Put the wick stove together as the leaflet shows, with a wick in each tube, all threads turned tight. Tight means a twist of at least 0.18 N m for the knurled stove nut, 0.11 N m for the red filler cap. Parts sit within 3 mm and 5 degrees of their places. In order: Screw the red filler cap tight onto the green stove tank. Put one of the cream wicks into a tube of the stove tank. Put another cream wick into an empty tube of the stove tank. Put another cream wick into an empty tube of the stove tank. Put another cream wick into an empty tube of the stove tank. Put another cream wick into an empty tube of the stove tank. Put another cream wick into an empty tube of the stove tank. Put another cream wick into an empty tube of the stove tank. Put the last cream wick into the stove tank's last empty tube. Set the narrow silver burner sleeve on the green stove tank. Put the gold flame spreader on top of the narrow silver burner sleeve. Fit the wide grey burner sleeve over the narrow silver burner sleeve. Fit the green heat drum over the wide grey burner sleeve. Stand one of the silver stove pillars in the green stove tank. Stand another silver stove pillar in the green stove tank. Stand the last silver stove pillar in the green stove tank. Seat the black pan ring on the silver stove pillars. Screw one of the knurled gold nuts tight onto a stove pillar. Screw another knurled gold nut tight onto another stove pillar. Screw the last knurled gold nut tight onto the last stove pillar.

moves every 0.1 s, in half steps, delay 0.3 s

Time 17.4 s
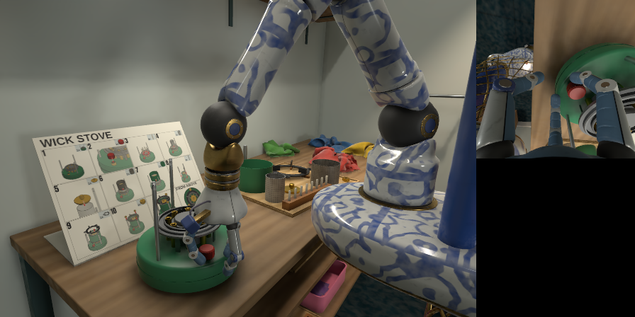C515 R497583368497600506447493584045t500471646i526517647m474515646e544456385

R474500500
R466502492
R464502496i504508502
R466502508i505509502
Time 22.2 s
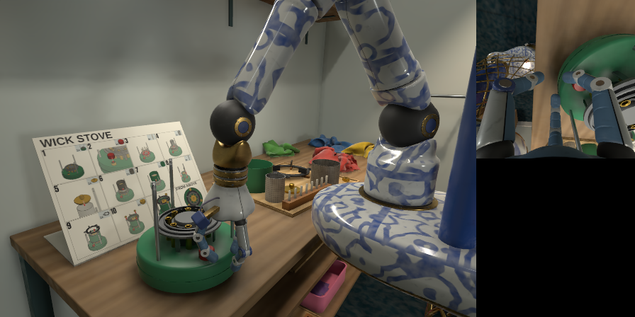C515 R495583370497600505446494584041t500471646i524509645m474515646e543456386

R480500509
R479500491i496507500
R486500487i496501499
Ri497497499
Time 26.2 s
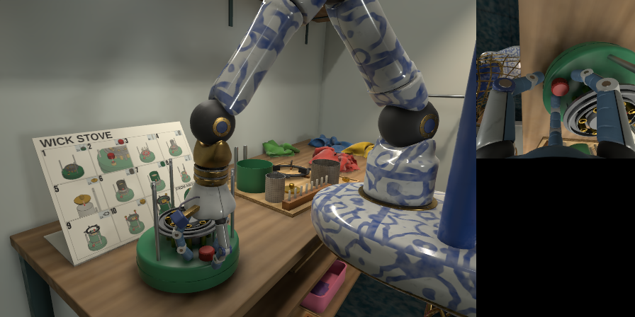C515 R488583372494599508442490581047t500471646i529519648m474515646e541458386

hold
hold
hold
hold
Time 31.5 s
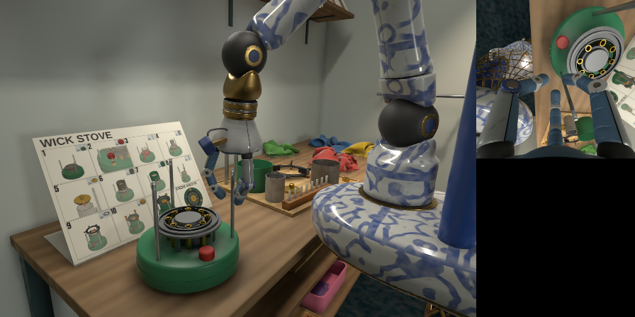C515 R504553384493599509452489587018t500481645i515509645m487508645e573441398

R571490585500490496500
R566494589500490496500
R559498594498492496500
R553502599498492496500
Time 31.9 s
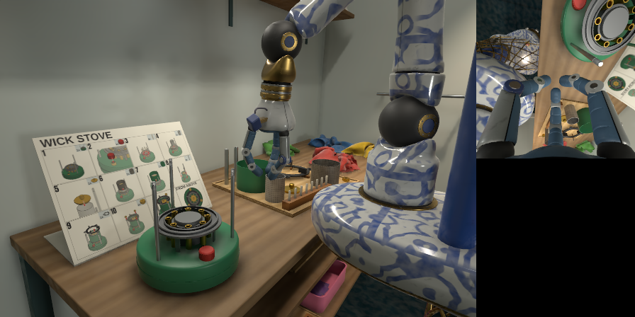C515 R521548400494600506445492583021t500481646i516509646m485509646e593439405

R546508604500490496500
R536514606500490496500
R530520607500492496500
R524530607500492496500
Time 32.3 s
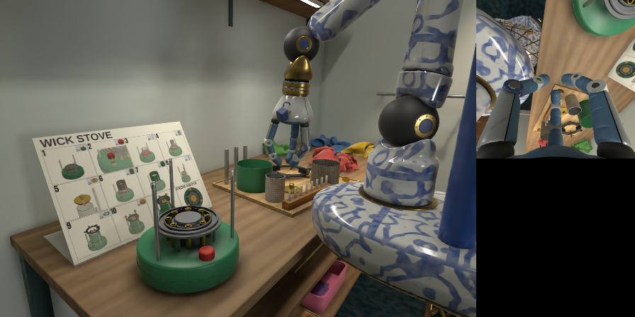C515 R533548420495600503439495579023t500480647i517510646m483510646e603440408

R520542604501490497500
R516556595501490497500
R512570586503492497500
R509580572503492497500
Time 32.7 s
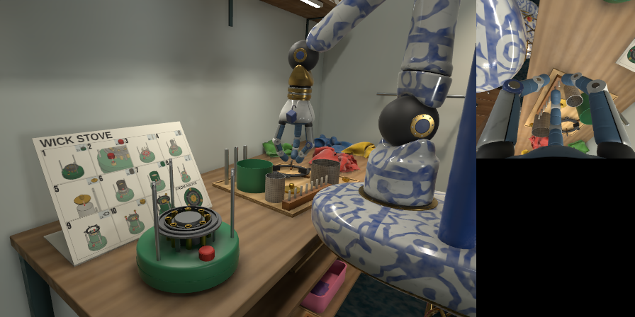C515 R540554442497600501434498575024t500480647i517510646m483510646e593439409

R507584552501492497500
R506576530501494497500
R504558514502496499500
R502536506502496499500
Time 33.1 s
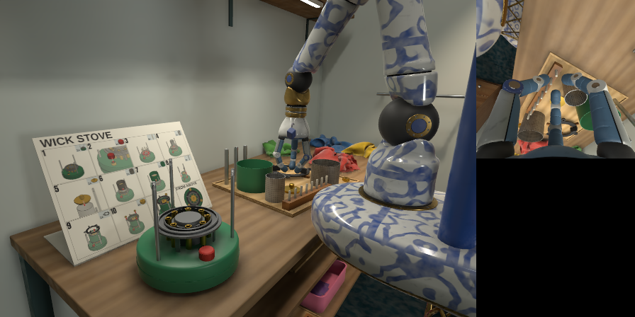C515 R542569458500600499429500570024t500480647i517510646m483510646e566444415

R503516501
hold
hold
hold
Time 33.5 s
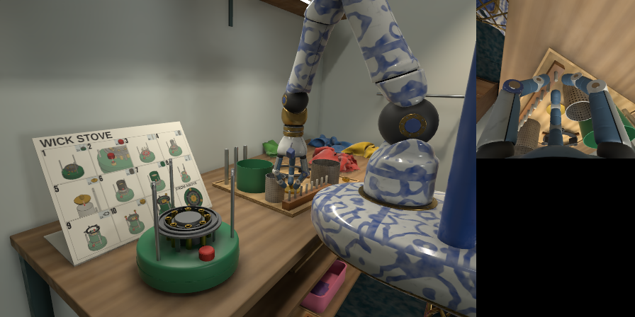C515 R543580461501600500427501568024t500480647i517510646m483510646e558448421

hold
R499512503t500505500i496498500m503498500
R500524504501500502500
R500526506t500505500i496498500m503498500
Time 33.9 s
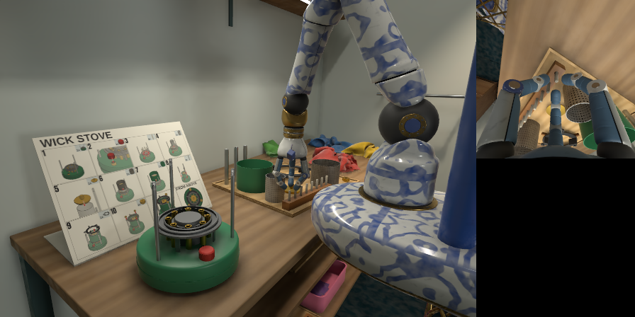C515 R543580461501600500427501568024t500480647i517510646m483510646e558448421

R502522504t500505500i496498500m504498500
Rt500505500i496498500
Rt500505500i496498500m504498500
Rt500505500i496497500m504498500
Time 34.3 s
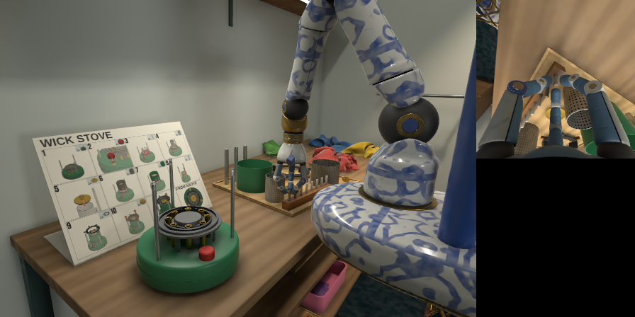C515 R543585462500600500426500568014t500486647i513508647m486508646e555450425

R500500500t500505500i496497500m504498500
Rt500505500i495497500m504497500
R500498500t500503498i496498498m503498498
R500488500t500505496i492496495m507496495
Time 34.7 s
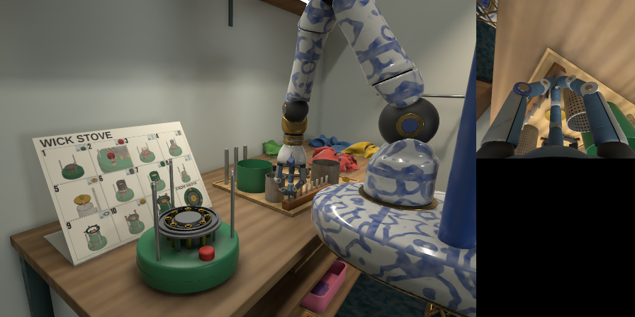C515 R543585462500600500427500568005t500492647i510506647m490506647e555451425

R500476500
R500464500i493496495
R497458499i494497496m506497497
R486458487
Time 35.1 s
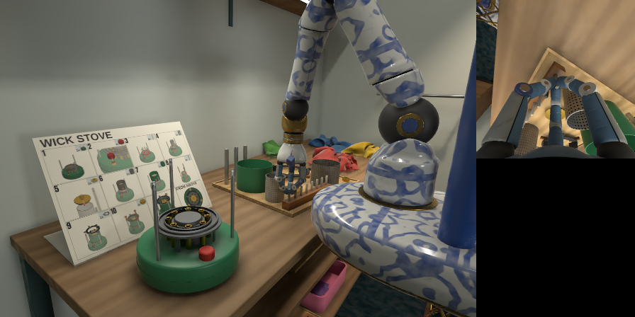C515 R543583462500600500427500568003t500492646i509505647m491505646e556449423

R469460472498502501500
R450462454
R436466440e509490455
R426470433500502500500
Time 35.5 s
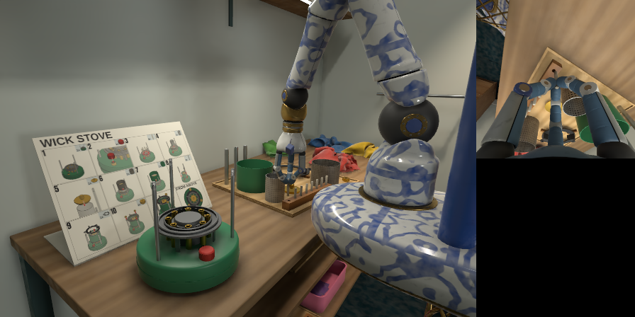C515 R539574459499600500427500568003t500492646i509505646m491506646e563445416

R423474431
R425476430
R425478430498502501500
R425480430
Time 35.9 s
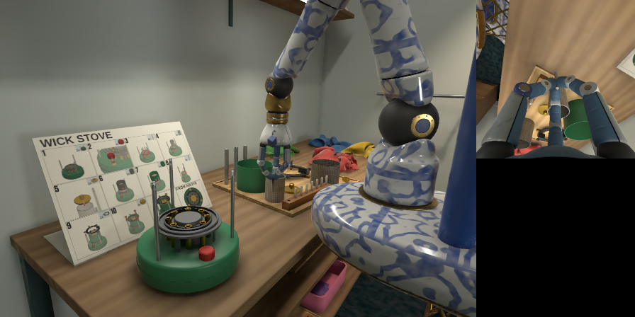C515 R524567445500600501428499569003t500493646i509505646m490505646e564444407

R423482431
R423482431498502501500i493497496m508497496
R424484428
R424484428
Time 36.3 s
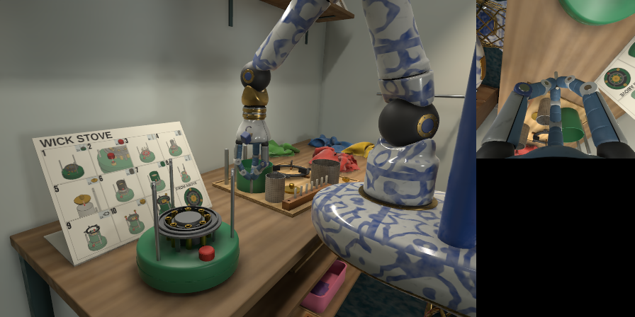C515 R507562430500600501429499570003t500493646i509505646m490505646e560445401

R425484430498502501500
R425486430e463524464
R423488431e462528462
R423488431
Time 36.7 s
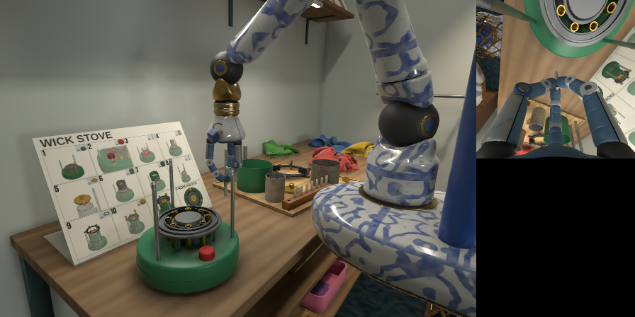C515 R491559415500600500430500571003t500493646i509505646m490505646e553449395

R425490432498502501500t500503499i492498497m508498496
R432496437
R442504446
R462510466
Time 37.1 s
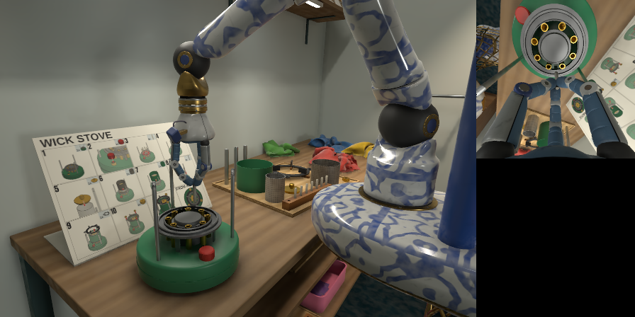C515 R474556400501600500430500572003t500493646i509505646m490505646e544456387

R480514483
R491510495
hold
R500500500
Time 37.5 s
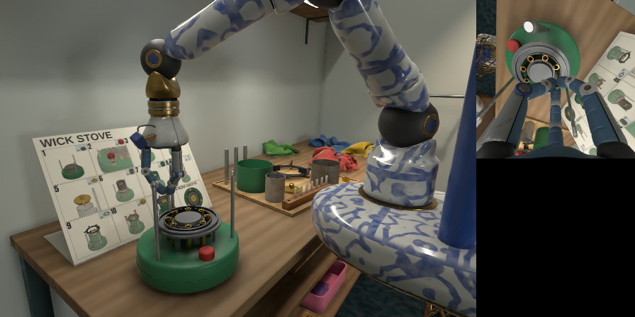C515 R465558392501600500431500572003t500493646i509505647m490506646e538462383

hold
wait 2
R506504498
R506508493
R504512494
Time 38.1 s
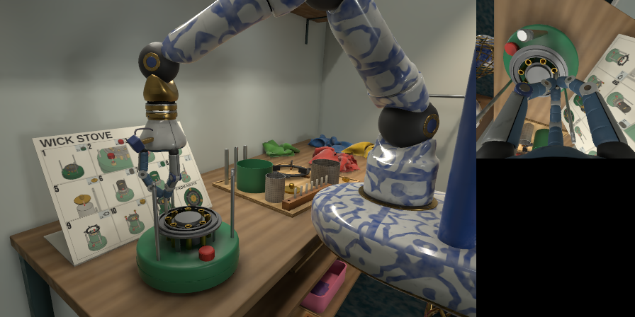C515 R464559391500600500431500572003t500493646i509505647m490506646e538462383

R502516499
R503518501
R503520501
R502524499
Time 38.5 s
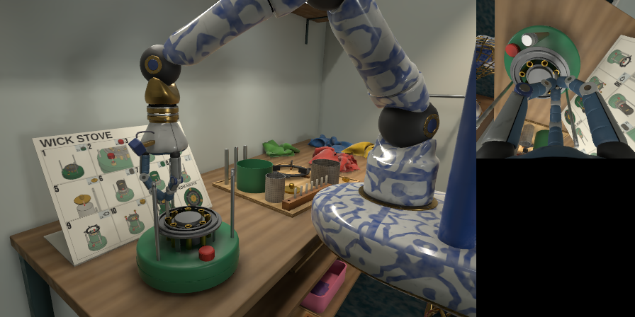C515 R465561390500600500431500572003t500493646i509505647m490506646e537462383

R502526499t500502499i491498495m508498496
R500524500
R500520500
R500512500i492498496
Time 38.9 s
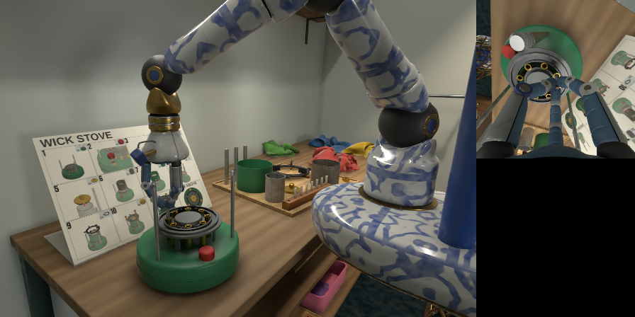C515 R465566390500600500431500572003t500493646i509505647m490506646e536464382

hold
hold
Rt500501499
Ri494499497m506499497
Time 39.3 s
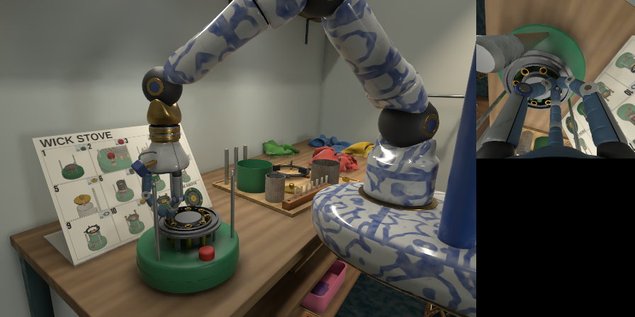C515 R465569390500600500431500572003t500493646i509505646m490506646e535465382

R500498500t500501500i498500499m502500499
R500496500t500499500i501500500m499500500
Ri501501500m499501500
R501494502t500498500i501501500m499501500
R501482502t500497500i502501500m498501500
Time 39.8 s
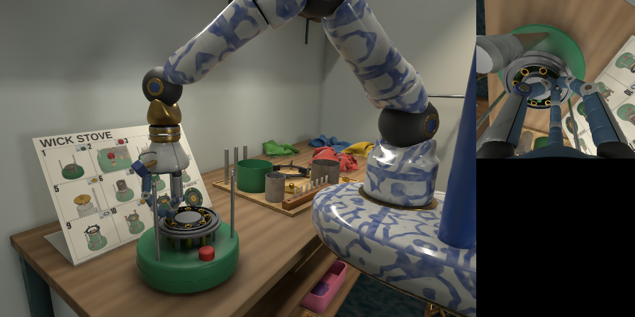C515 R465569390500600500431500572005t500493646i510506646m489506646e535465382

R503472503t500492500i505503500m495503500
R516470513t500490500i507504500m493504500
R532474530i505503500m495503500
R551484550500498500500t500495500m498501500e537466517
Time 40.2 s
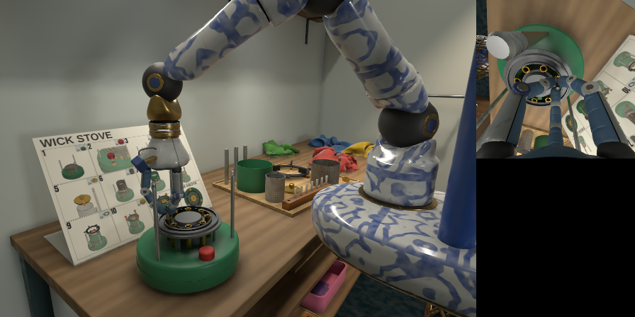C515 R466566391500600500431500572011t500489646i512507646m487507646e536463383

R569494564
R576500572500498500500
R580506577502496499500
R580510577
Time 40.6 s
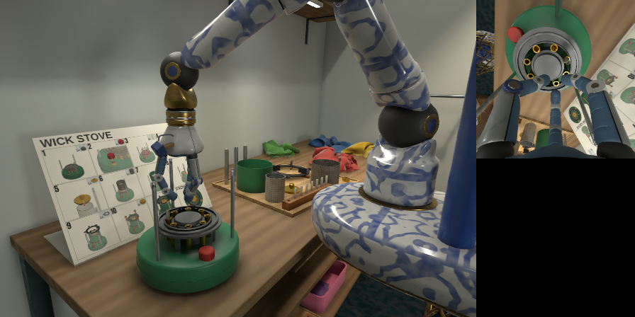C515 R476562400499600500430500571023t500480646i517510646m483510646e544456387

R580510577
R580512577501498497500
R580514577502496499500
R579514575502496499500
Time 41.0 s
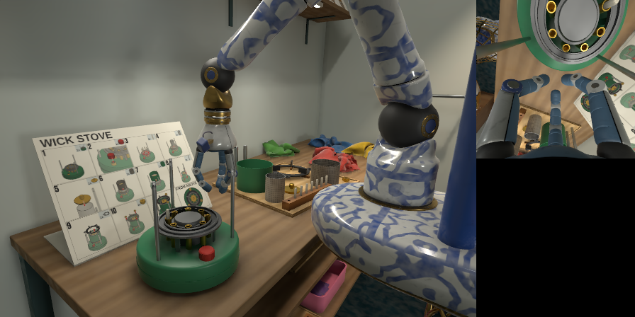C515 R494564417499600500428499570023t500480646i517510646m483510646e553449395

R579514575
R578516576501496497500
R578518578
R580518577502498499500e508498529
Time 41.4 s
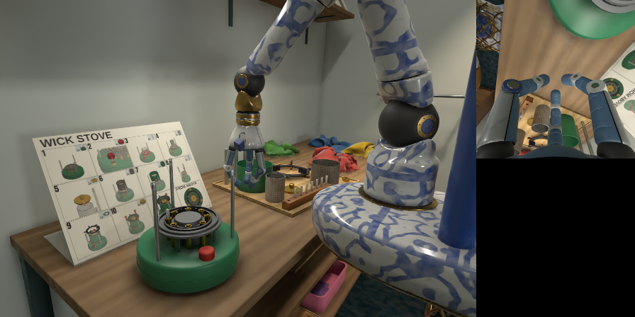C515 R512567433499600500427499568023t500480646i517510646m483510646e560445403

R579518575502498499500e502500530
R578520576502496499500e498504536
R578524576
R573526571501498497500
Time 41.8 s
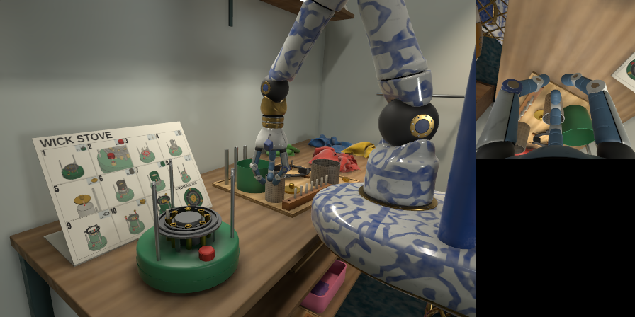C515 R529571449499600500425500566023t500480646i517510646m483510646e562445411

R565526561501498497500
R547526545502498499500
R529522527502498499500
R514512512
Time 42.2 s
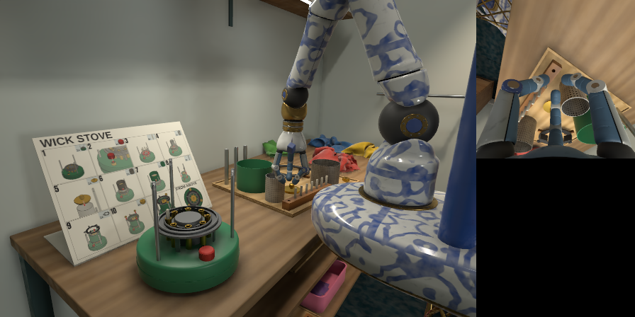C515 R545577464499600499424500565023t500480646i517510646m483510646e561447421

R503504503
hold
hold
hold
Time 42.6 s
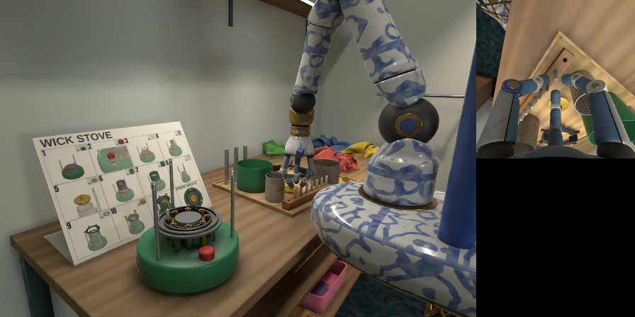C515 R549580467500600500423500564023t500480646i517510646m483510646e560448425

R499512498t500504500i496498500m504498500
R497524499
R498526501i496498500
R499522498t500504500i496497500m504498500
R500512500t500504500i496497500m504498500
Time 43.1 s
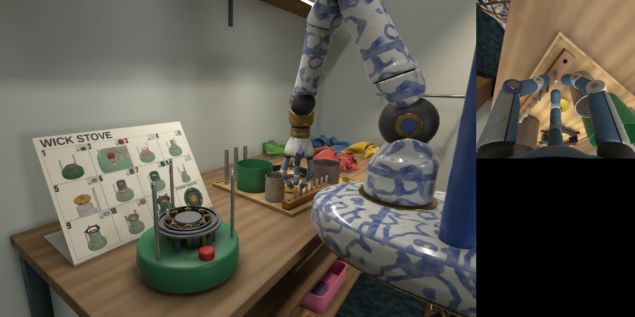C515 R549582467500600500423500564018t500483646i515509647m485509646e558449427

Ri496497500m504498500
Rt500504500i495498500m504498500
Rt500504500i495498500m504497500
Ri495498500m504497500
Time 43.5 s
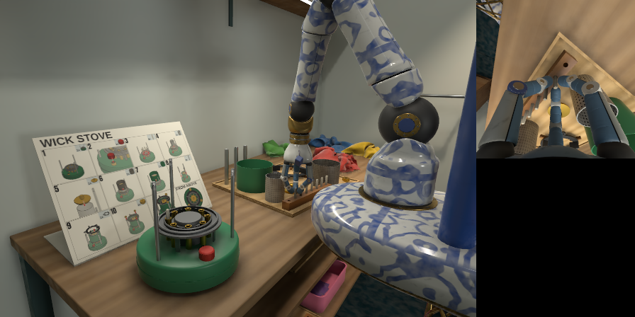C515 R548586467500600500423500564009t500487646i510506647m489506646e556451429

R500496500t500501499i497498498m503498498
R500486500t500504497i493496495m507496495
R500476500
R501466497
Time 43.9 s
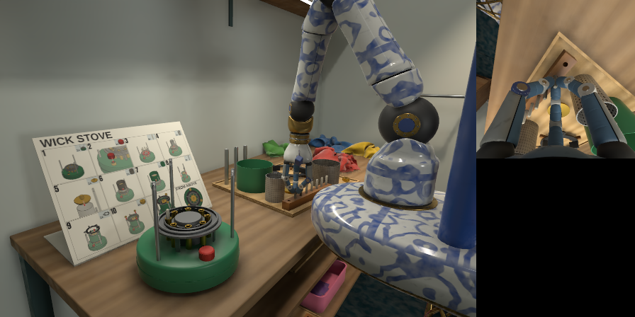C515 R548585467500600500423500564005t500489647i508505648m491505648e557451429

R497458497m506497497
R484458487499498498500
R466462477i494496497
R445466462500498500500
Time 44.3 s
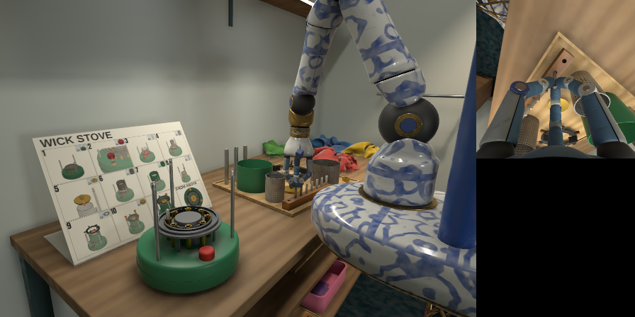C515 R548578467499600500423499564003t500489646i507504646m491505646e561447424

R429468450500498500500
R421472442500498500500
R420474438498498501500
R421478436498496501500
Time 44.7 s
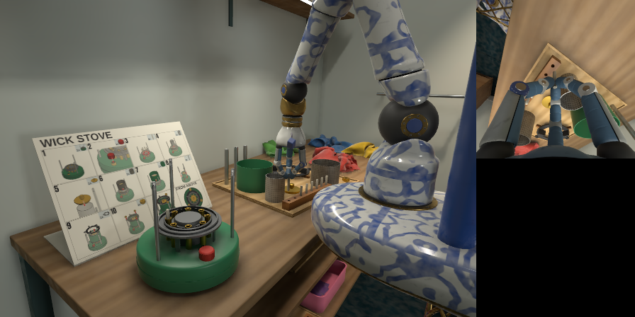C515 R537570459500600501422500563004t500489646i507504647m491505646e564445415

R420480434
R422482433498498501500e482506468
R423482431498498501500e480508467
R427482429e479508472
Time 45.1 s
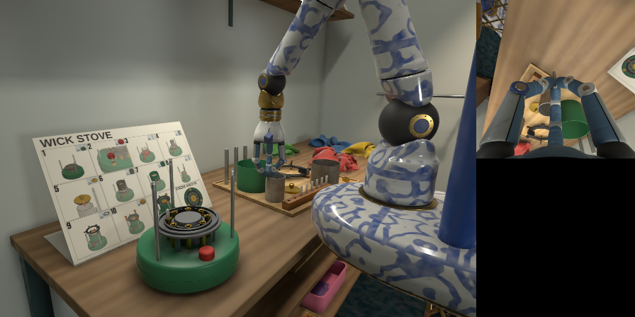C515 R520565446501600501421500561004t500489646i507504647m491505646e562444408

R428484426498498501500e479508472
R431486423498496501500
R432484422
R436486421499498503500
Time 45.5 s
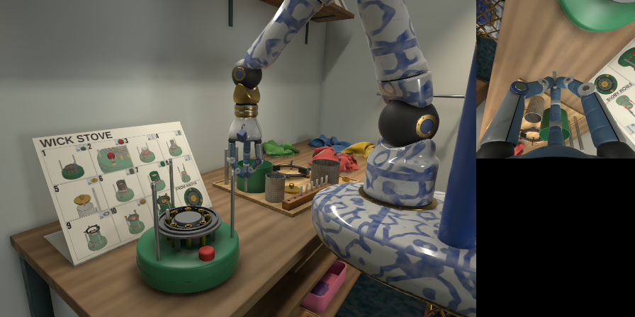C515 R503561431501600501420500560004t500489646i507504647m491505646e558446401

R438486420499496503500
R439488417
R440488415498498501500
R444490413498498501500
